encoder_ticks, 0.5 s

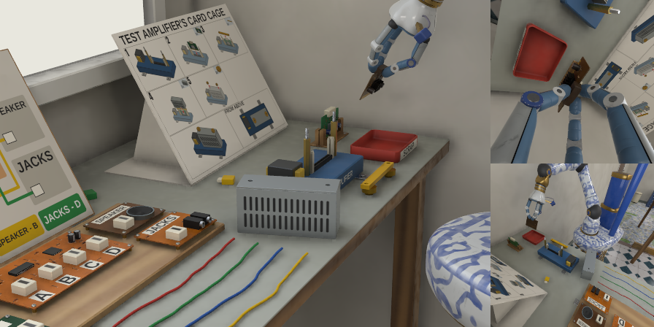R joints 102 41 103 115 -37 50 -6, 487 -121 178, 47 16 -87, 82 29 50, 13, tips 0 -11 148, 12 12 149, -11 12 149. Torso joints 407. Camera -462 1105 503, 70 -64 -32, -68 -73 -2
3210,2515,3225,3356,1622,2614,1975,13,0,-11,148,12,12,149,-11,12,149,407

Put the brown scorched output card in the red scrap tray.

3255,2592,3107,3490,1507,2361,1953,0,0,7,138,11,2,147,-8,0,145,407
